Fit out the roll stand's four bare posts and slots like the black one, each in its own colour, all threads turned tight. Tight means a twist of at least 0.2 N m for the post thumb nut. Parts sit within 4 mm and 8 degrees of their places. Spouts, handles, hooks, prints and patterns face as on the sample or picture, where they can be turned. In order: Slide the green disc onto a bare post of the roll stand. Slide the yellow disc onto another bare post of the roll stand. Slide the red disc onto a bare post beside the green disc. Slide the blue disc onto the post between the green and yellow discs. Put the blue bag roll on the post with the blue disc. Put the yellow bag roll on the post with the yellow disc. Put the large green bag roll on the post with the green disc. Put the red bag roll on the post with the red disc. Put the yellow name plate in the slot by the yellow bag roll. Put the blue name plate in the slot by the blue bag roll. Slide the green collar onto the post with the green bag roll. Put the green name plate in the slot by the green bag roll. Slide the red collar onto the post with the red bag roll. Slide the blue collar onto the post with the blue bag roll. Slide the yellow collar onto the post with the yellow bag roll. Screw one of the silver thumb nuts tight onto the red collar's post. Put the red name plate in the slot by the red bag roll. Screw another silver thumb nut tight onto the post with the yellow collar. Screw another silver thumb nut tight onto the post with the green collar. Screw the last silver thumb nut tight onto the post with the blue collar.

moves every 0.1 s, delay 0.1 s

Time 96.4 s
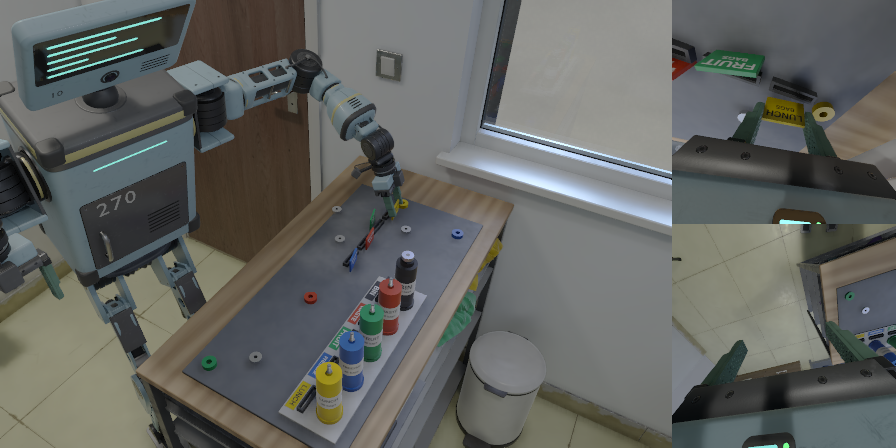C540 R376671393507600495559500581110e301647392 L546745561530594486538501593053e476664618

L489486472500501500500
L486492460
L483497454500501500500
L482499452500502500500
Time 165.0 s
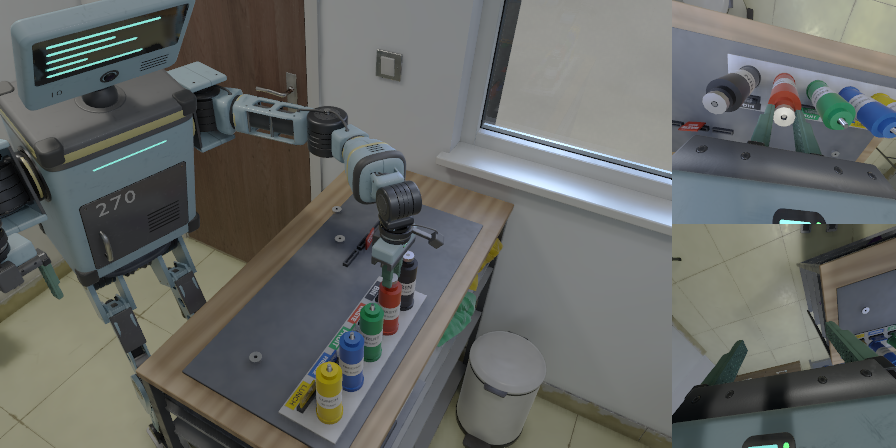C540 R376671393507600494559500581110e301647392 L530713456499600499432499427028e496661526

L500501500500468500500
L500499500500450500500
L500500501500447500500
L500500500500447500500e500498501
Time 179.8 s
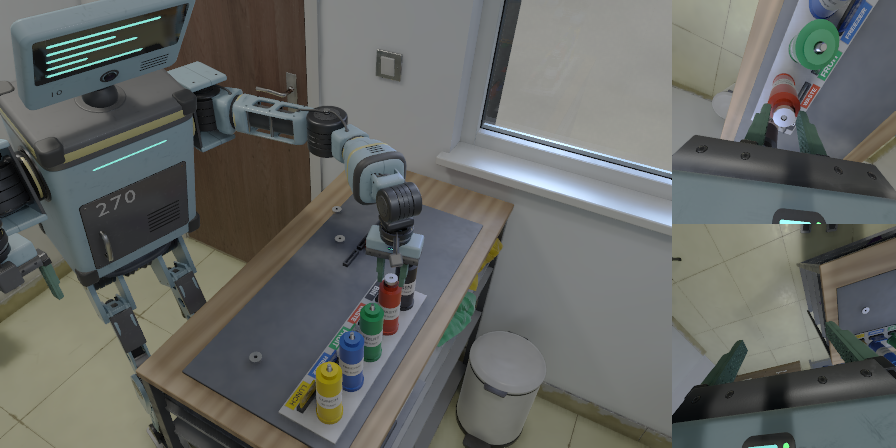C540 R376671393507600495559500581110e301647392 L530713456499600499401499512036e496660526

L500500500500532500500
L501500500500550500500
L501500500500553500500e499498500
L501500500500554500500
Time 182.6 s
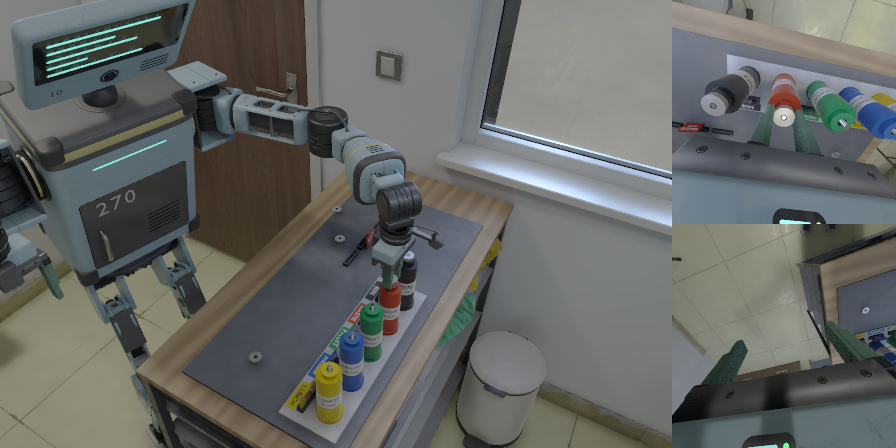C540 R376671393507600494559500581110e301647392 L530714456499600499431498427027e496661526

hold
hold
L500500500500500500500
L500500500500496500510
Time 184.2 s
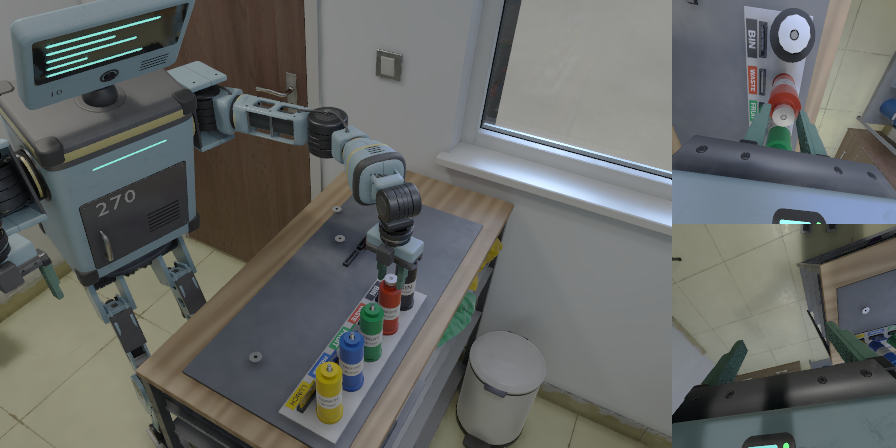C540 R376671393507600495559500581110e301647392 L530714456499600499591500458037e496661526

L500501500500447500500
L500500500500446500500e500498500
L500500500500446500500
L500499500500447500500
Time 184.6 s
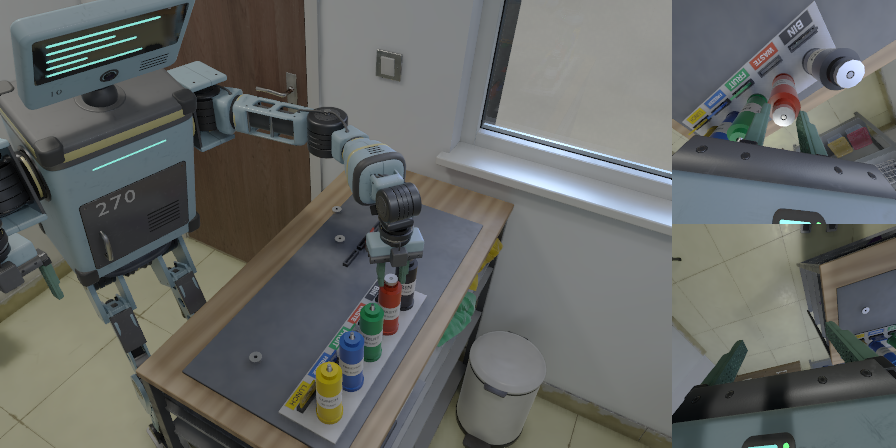C540 R376671393507600495559500581110e301647392 L530714456499600499593501537037e496661526

L500500500500446500500
L500500500500446500500e500498501
L500500500500447500500
L500500500500446500500
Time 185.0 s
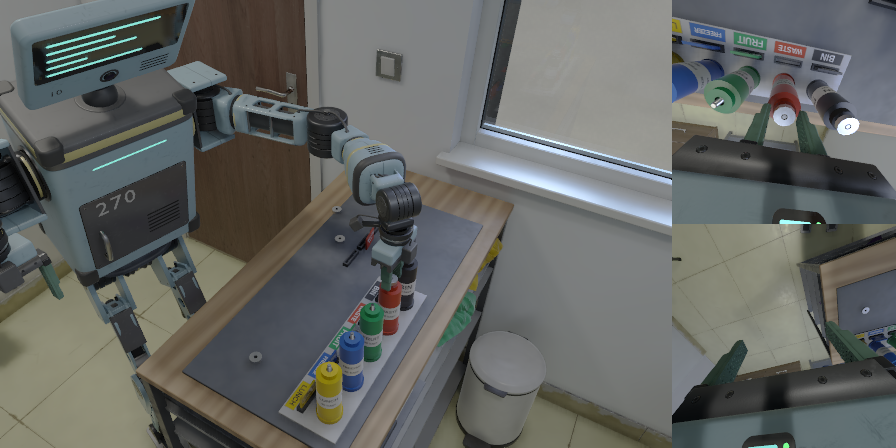C540 R376671393507600495559500581110e301647392 L530714456499600499536501593037e496661526

L500500500499446500500e500499501
L500500501499447500500
L500499500500446500500
L500501500500446500500
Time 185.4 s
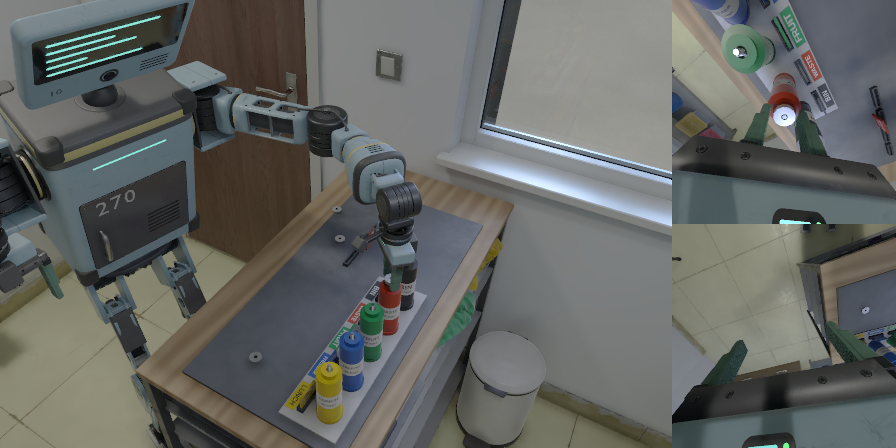C540 R376670393508600494559500581110e301647392 L530713456499600499457501590037e496661526

L500501500500446500500e501498501
L500500500500446500500
L500499500500447500500
L500499500500453500481
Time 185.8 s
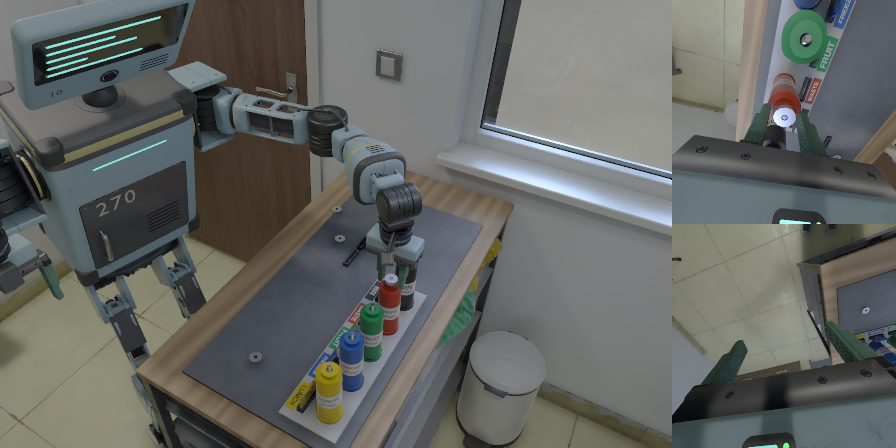C540 R376671393507600495559500581110e301647392 L530714456499600499405499530037e496661526

L500501500500484500500
L500501500500519500500e500497500
L501501500500535500500
L501501500500538500500
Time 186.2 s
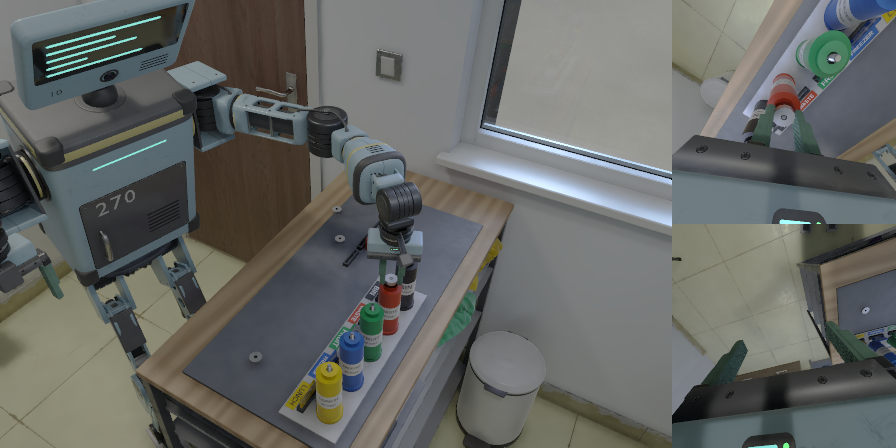C540 R376671393507600494559500581110e301647392 L530714456499600499403499523026e496660526

L501501500500538500500
L501501500500538500500
L501501500500538500500
L501501500500538500500
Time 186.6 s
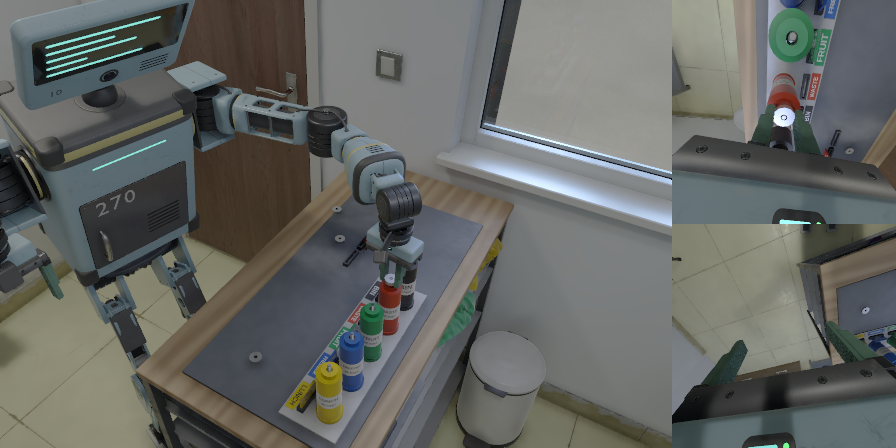C540 R376671393507600495559500581110e301647392 L530714456499600499431500572026e496661526

L501501500500537500500e500497501
L501501500500537500500
L501501500500537500500
L501501500500538500500
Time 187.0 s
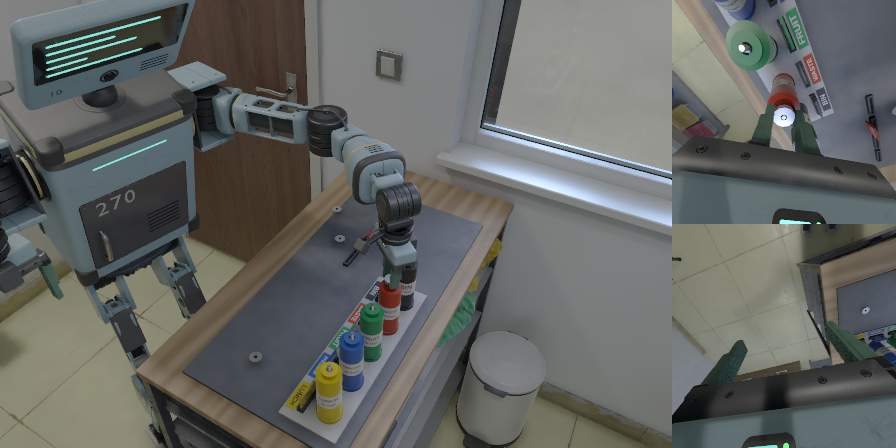C540 R376671393507600495559500581110e301647392 L530714456499600499481500598026e496660526

L501501500500538500500
L501501500500538500500
L501501499500537500500
L501501499500537500500e500498500
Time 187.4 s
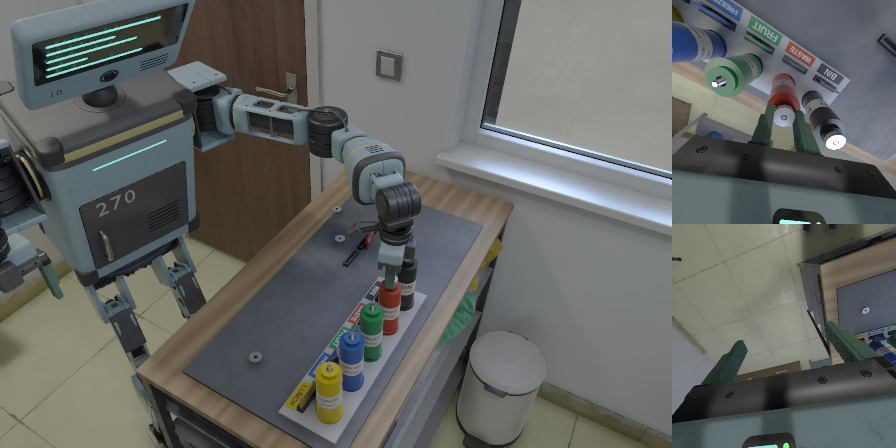C540 R376671393507600494559500581110e301647392 L530714456499600499538501593026e496661526

L501501499500537500500
L501501499500537500500
L501501499500538500500
L501501499500538500500
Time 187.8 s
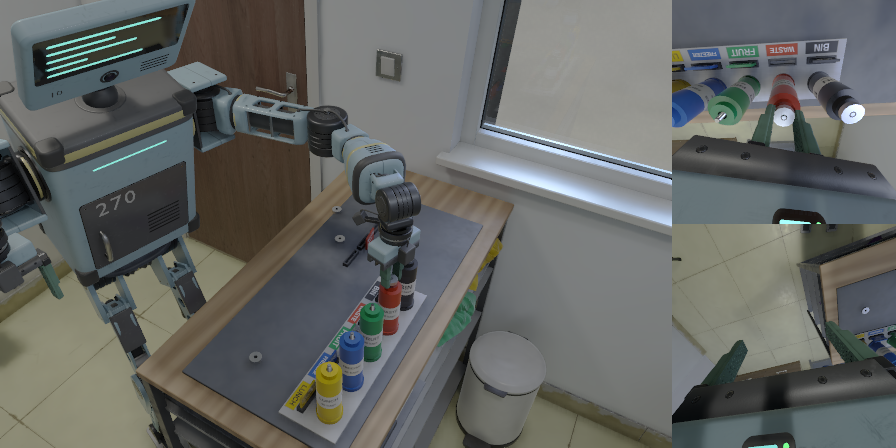C540 R376671393507600494559500581110e301647392 L530714456499600499581501558026e496661526

L501501499500538500500e499498499
L501501499500537500500
L501501499500537500500
L500501499500538500500
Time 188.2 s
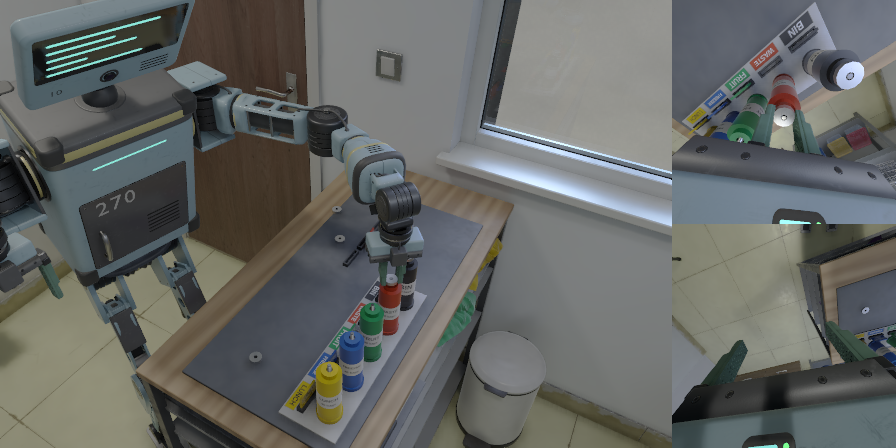C540 R376670393508600494559500581110e301647392 L530714456499600499600501505026e496661526

L500501499500538500500
L500501499500538500500
L500501499500538500500e499498499
L500501499500537500500
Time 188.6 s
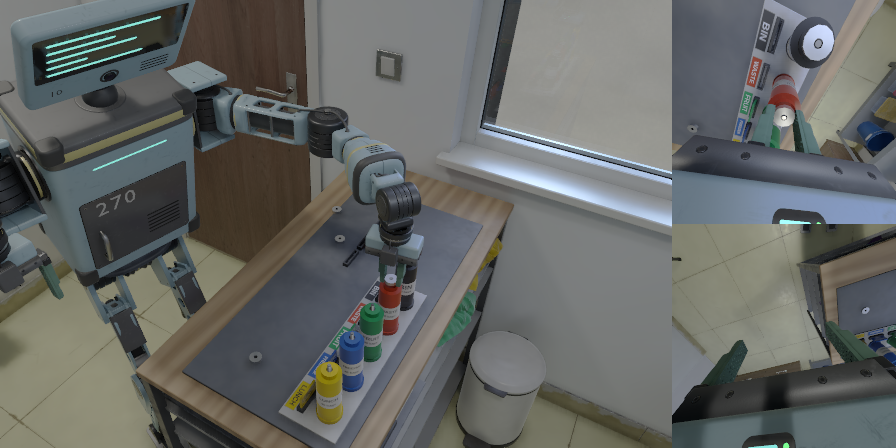C540 R376671393507600494559500581110e301647392 L530714456499600499587500451026e496661526

L500500500500498500500
hold
L500500500500492500500
hold
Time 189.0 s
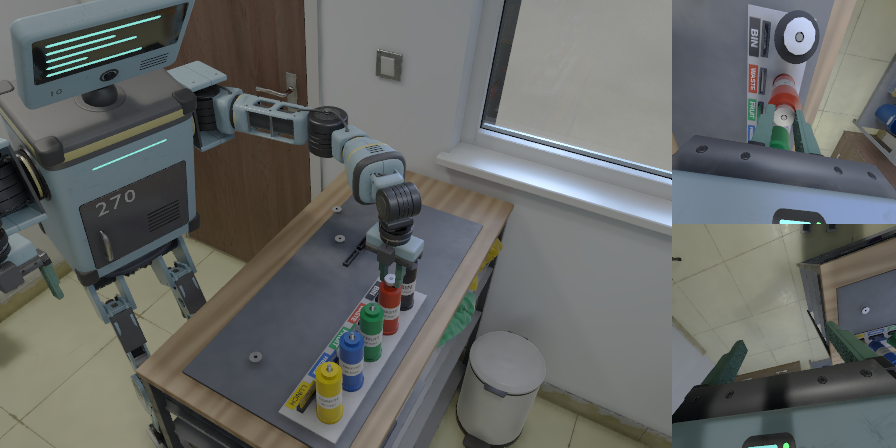C540 R376671393507600495559500581110e301647392 L530714456499600499583500445026e496661526

hold
L500500500500515500500
L500500500500529500500
L500500500500524500500
hold
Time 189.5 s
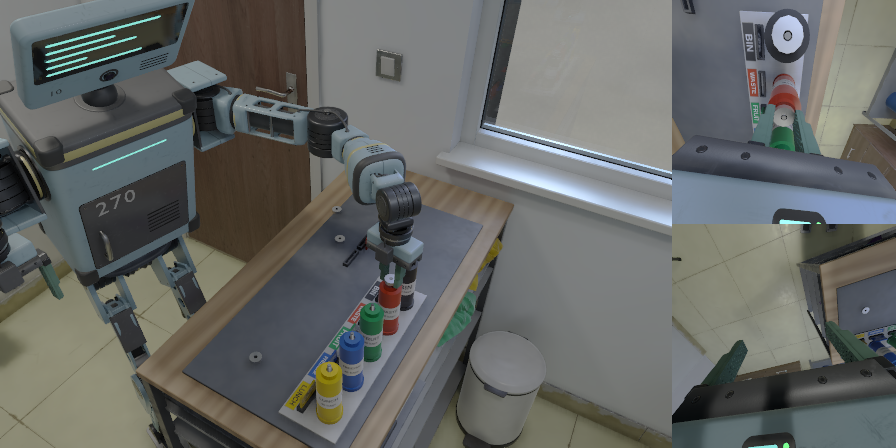C540 R376671393507600494559500581110e301647392 L530714456499600499569500427026e496662526

hold
hold
L500500500500503500513
hold
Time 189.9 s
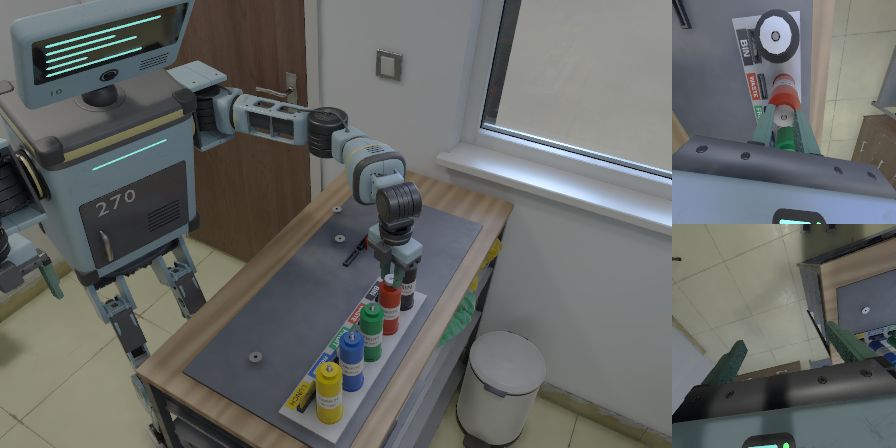C540 R376671393507600494559500581110e301647392 L530714456499600499566500425026e496662526

hold
hold
L500500500500488500500
L500499500500466500500
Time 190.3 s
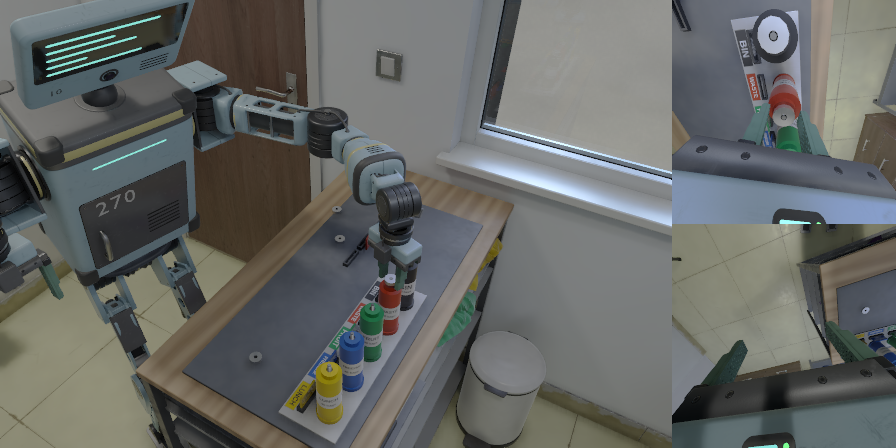C540 R376671393507600494559500581110e301647392 L530714456499600499567500425039e496662526

L500495500500463500500e500495500
L500488500500480500500
L498482502500491500500
L493480505499490500500
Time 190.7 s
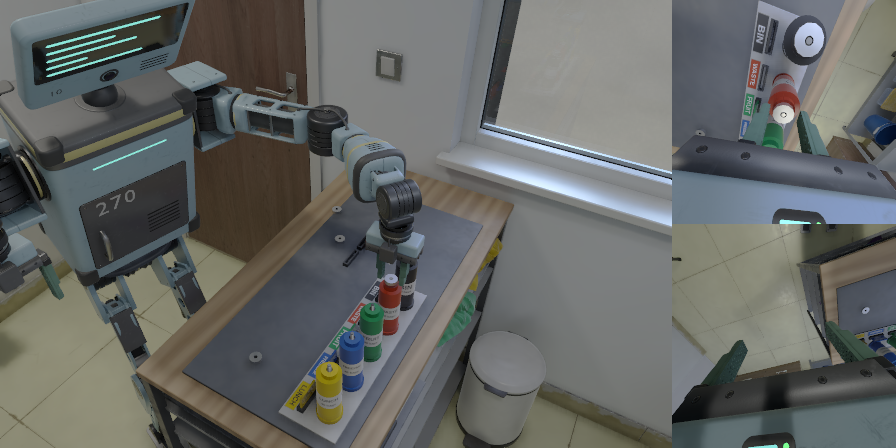C540 R376671393507600494559500581110e301647392 L530710456499600499591500458039e496659527

L486478511498486500500
L478476518499484500500
L474475522499484500500
L473476522499483501500
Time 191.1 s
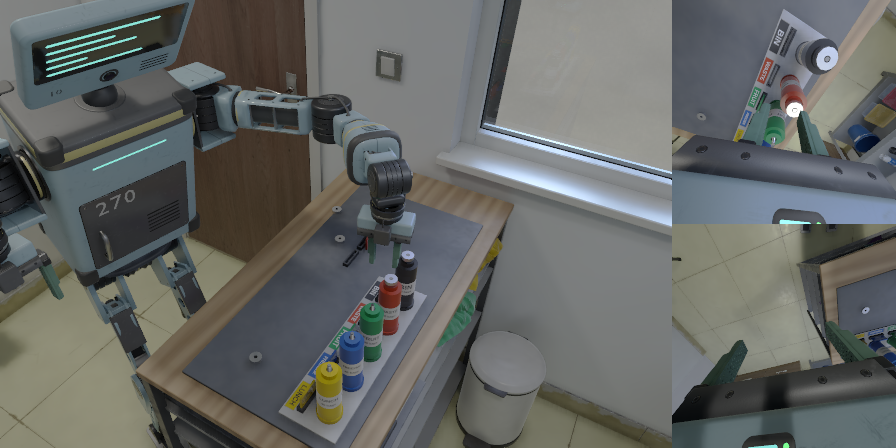C540 R376671393507600495559500581110e301647392 L522700462500600497598499478039e500655539

L474478521499483501500e504489530
L474478521498483501500
L473478521499483500500
L473479521499483500500
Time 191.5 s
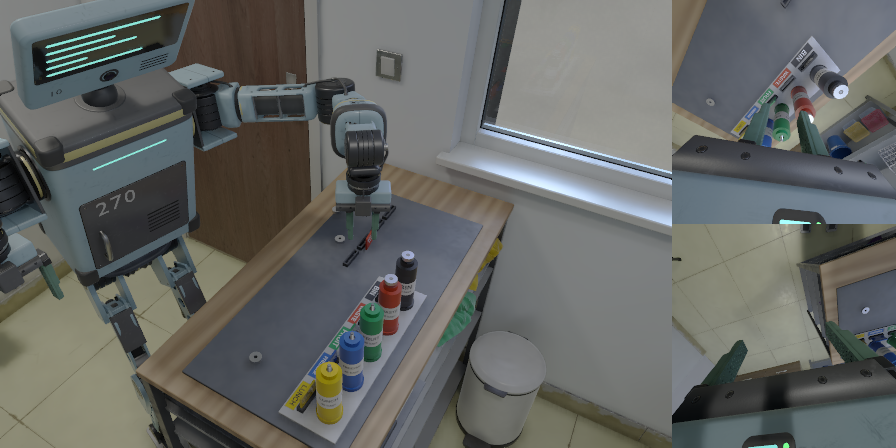C540 R376671393507600495559500581110e301647392 L511690472501600495600499504039e501651551

L474478521499483501500
L474478521499483501500
L474478521499483501500
L474478521499482501500e498490519
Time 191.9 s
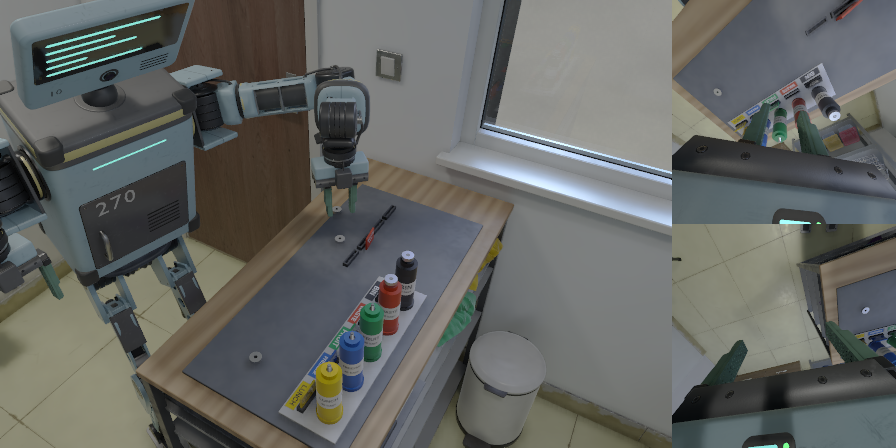C540 R376671393507600495559500581110e301647392 L500680481503600494596499529039e501648560

L475479520499483500500e497488517
L476481519499485500500e497490514
L481484515499488501500e497492511
L488490510500491501500
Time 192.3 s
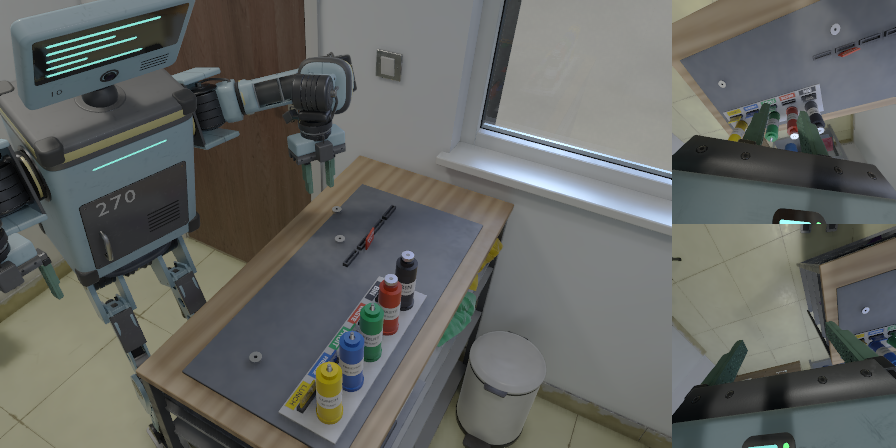C540 R376670393508600494559500581110e301647392 L490672489505600493587499550039e500644566

L493494506500495500500
hold
hold
hold
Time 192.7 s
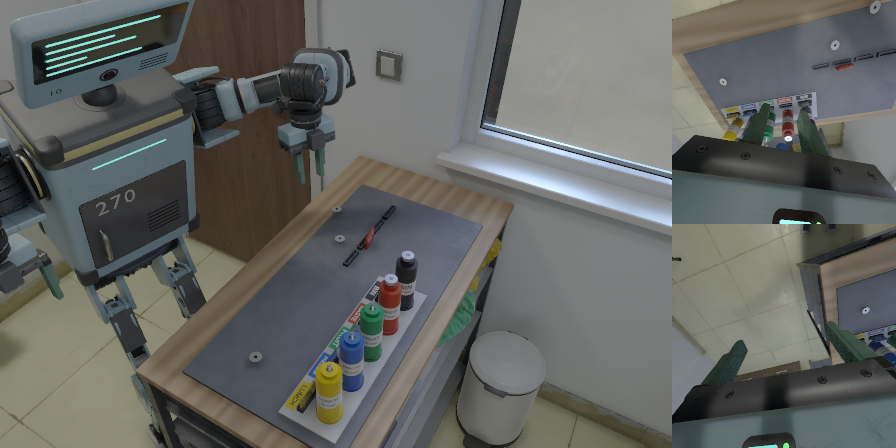C540 R376671393507600495559500581110e301647392 L486670493505600493582500557039e499643568

hold
hold
B500501505
B499502513
B498504523
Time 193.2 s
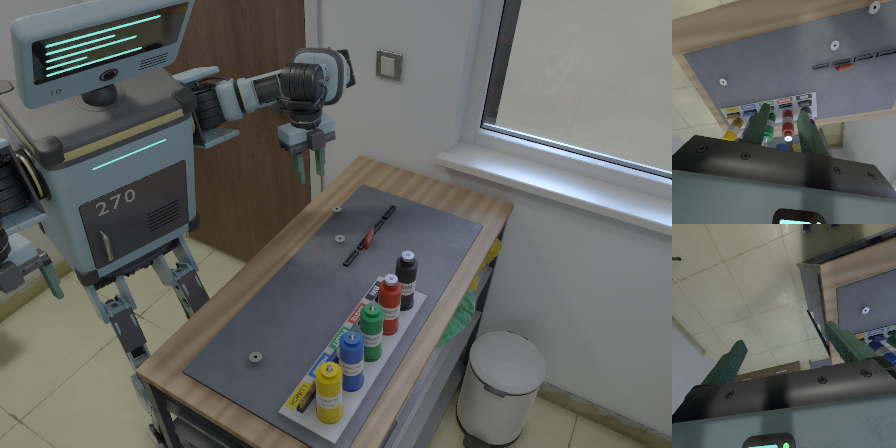C540 R377671393508600495558500582110e303647392 L487669494505600493582500558039e499643570

B497505532
B497507540
B497508548
B496509555
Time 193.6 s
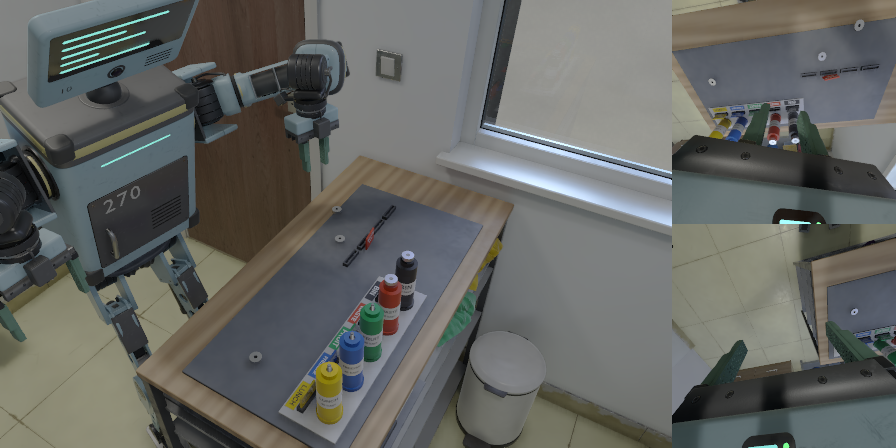C540 R389671396508600495551500586110e314647389 L489669506506600493576500565039e495643583

B495510562
B494511567
B494512572
B494513576
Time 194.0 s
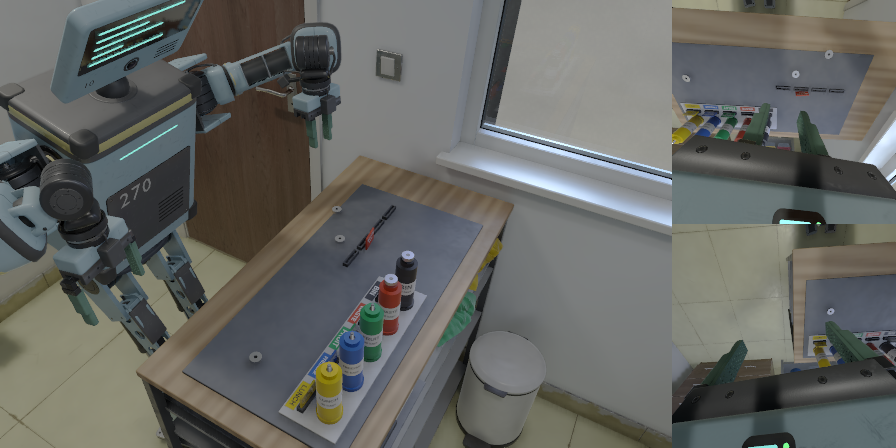C540 R416671409509600497531500595110e349647385 L491670538507600495561500579039e477643617

B493513578
B493513579
L499499500 B493512579
B494512579
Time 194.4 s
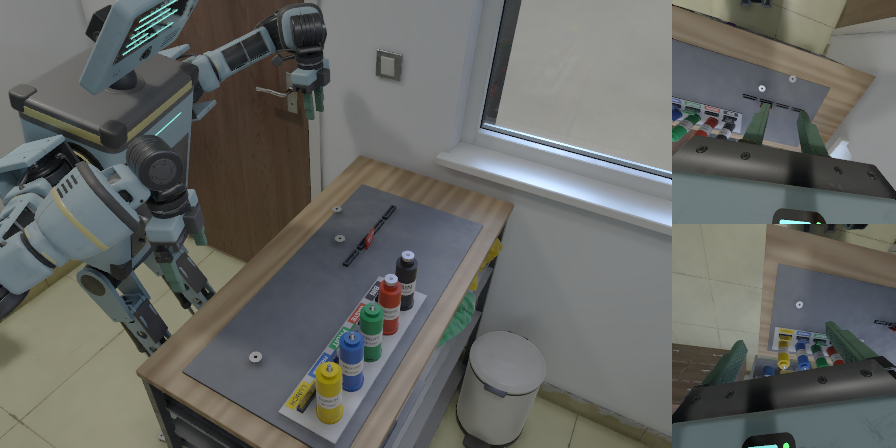C540 R443671430509600499507500600110e383647391 L484670573508600496540500592039e452643647

B494513577
B494512574
B494511570
B495511565
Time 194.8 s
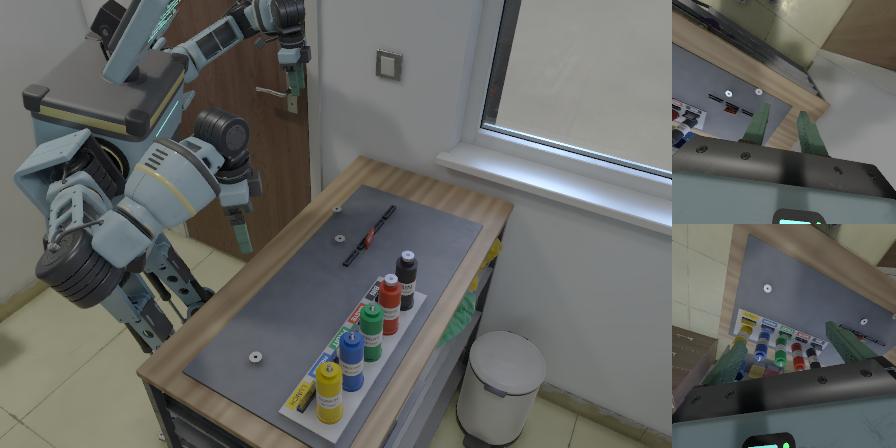C540 R461671452509600501487500599110e407647400 L472669600509600498520500598039e430643664

B495510559
B496509552
B496507544
B497506536
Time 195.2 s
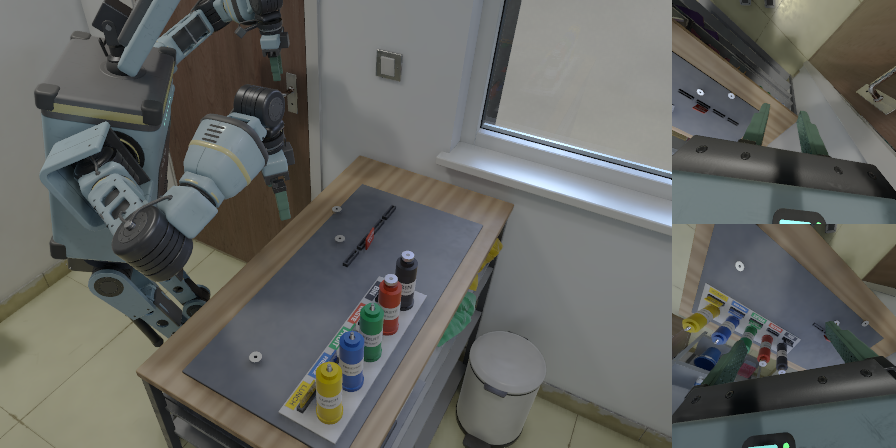C540 R474671477509600503467500594110e433647416 L455669625509600500500500600039e398643679

B498505528
B499503519
B499501509
hold
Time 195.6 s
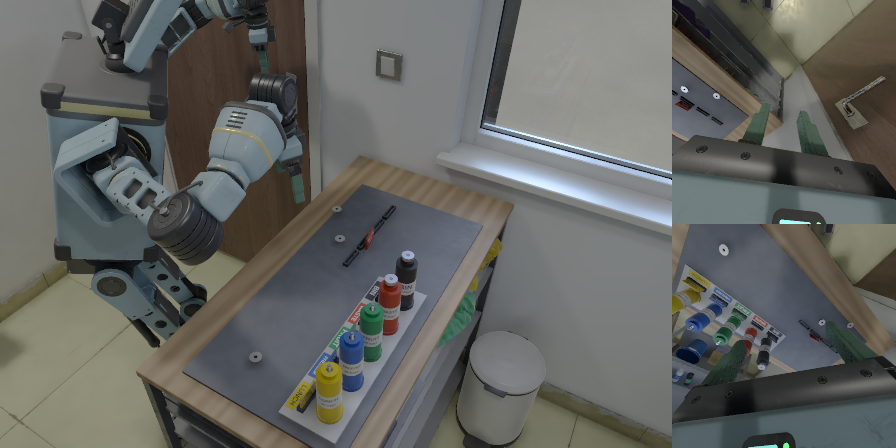C540 R478671487508600503460500592110e440647422 L447669633509600501492500600039e389643682

hold
hold
hold
R501501501500500500460
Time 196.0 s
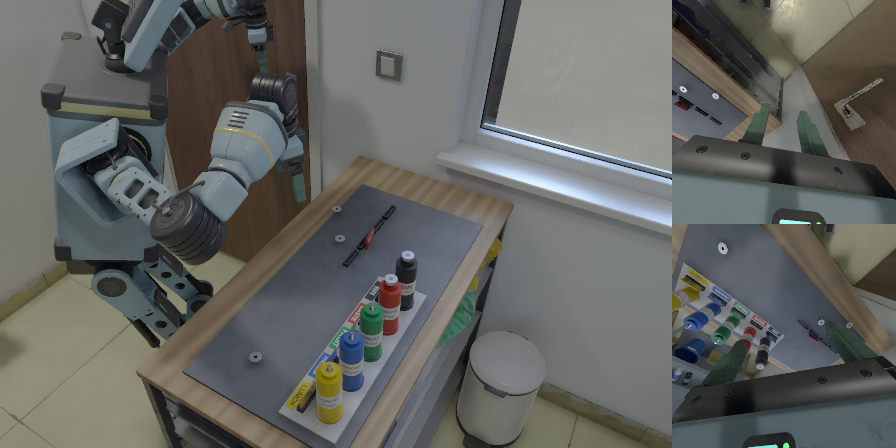C540 R478671487509600504460500592110e440647422 L447669632509600501493500600039e389643682

R505506505500502499460
R510514510500505499460
R517522516500508498470
R523529522500510497500
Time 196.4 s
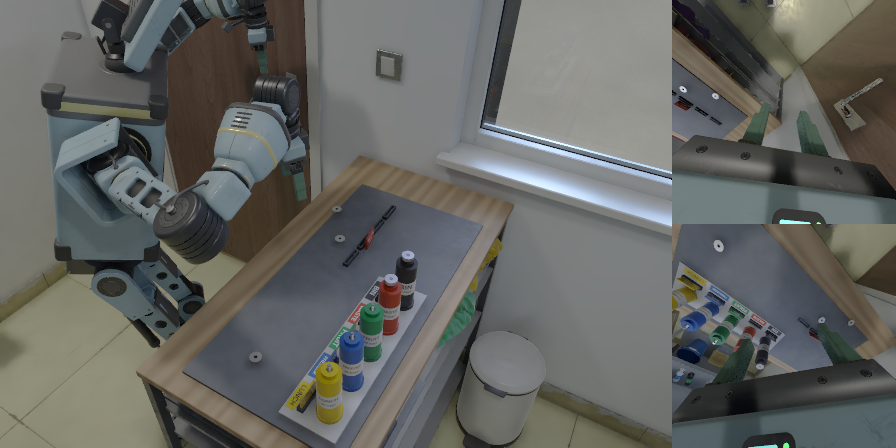C540 R481675490510599503465501594074e443648424 L447669632509600501493500600039e389643682

R526533525500512496500
R526534525500513496500
R527535526501513496500
R527536526501513496500e519508522
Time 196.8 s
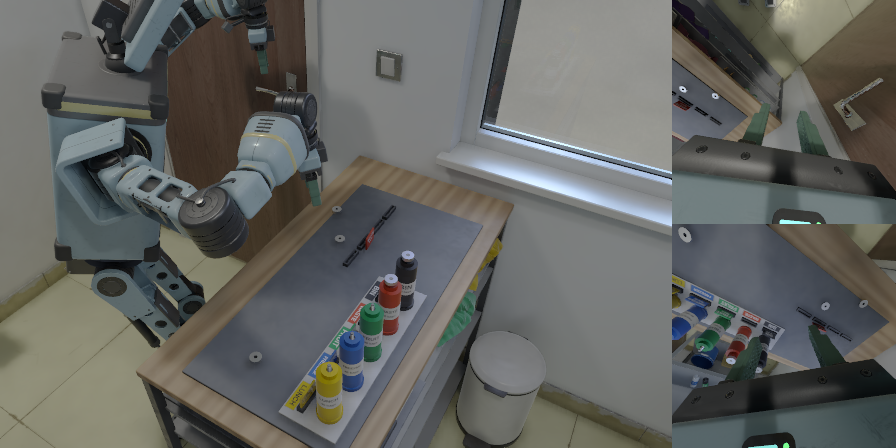C540 R492690501515599500483503598066e452651433 L447669633509600501492500600039e389643682

R527535526500512495500e519507525
R527535526500512495500
R527535526501513496500
R528536526501513496500
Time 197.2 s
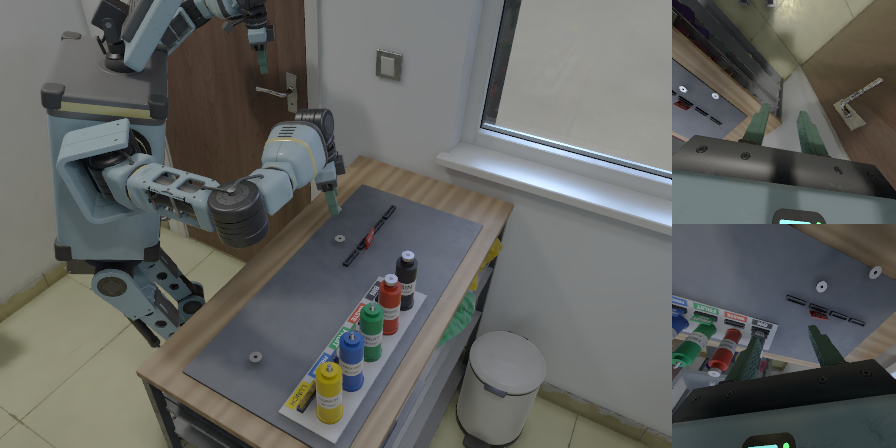C540 R504706512521598497502503600066e461656445 L447669633509600501493500600039e389642682

R528535526500513495500
R527535525500513496500
R527534526501512496500
R527535525500512496500
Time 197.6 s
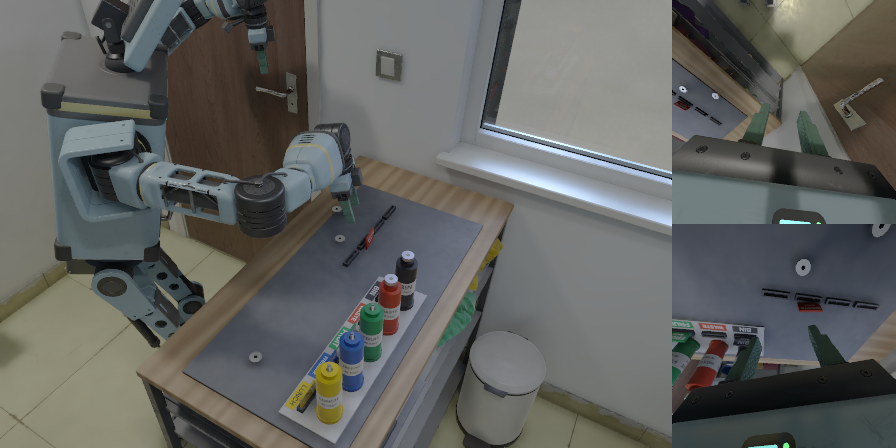C540 R516721524526596492522502598066e467663461 L447669633509600501492500600039e389642682

R524534522500511496500
R520532519500510496500
R512524511500507497500
R504516504500504498500
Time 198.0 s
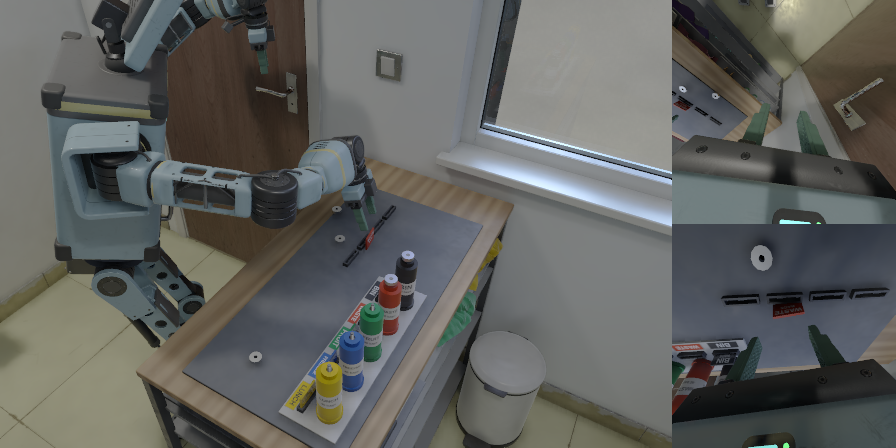C540 R525734532529595488536501593066e470669473 L447669633509600501492500600039e389642682

R501507500501502499500
hold
hold
hold
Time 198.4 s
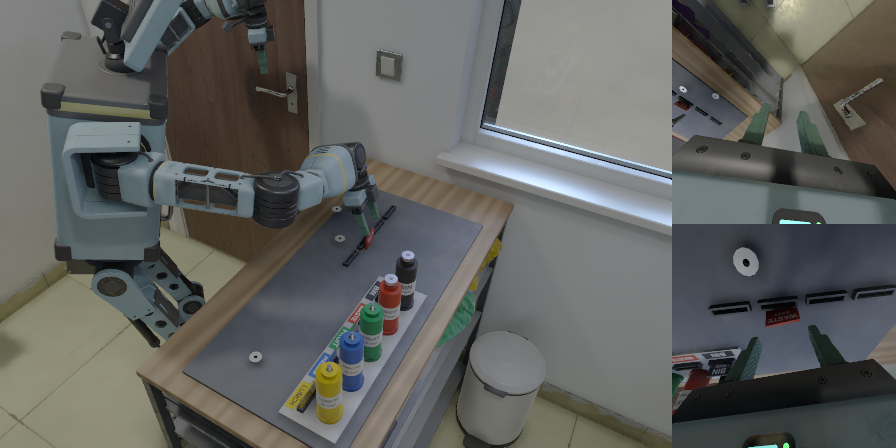C540 R525739533530595488539500592066e470672475 L447669632509600501493500600039e389642682

R501507500
R501514500
R501519500500501500500
R501520500
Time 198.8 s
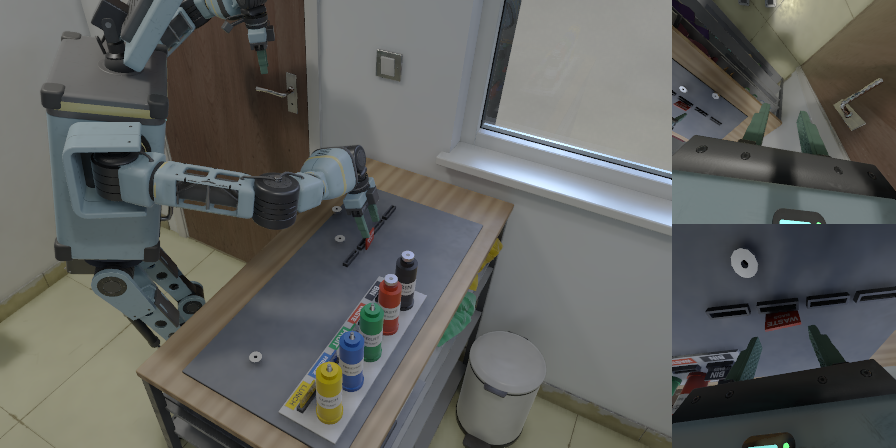C540 R526742533530595487539500592066e469673475 L447669633509600501493500600039e389642682

R500518500
R500513500
R500507500
R500503500
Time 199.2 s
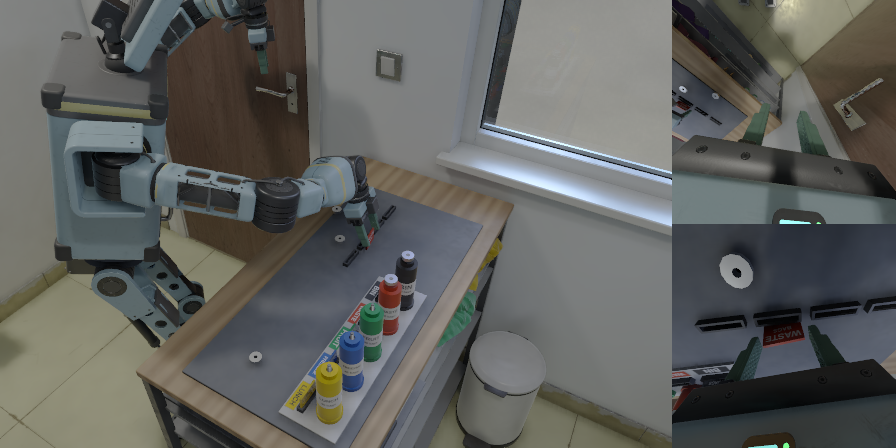C540 R526749533530595487540500592066e469677477 L447669633509600501492500600039e389642682

hold
R500500500499500500484
hold
hold
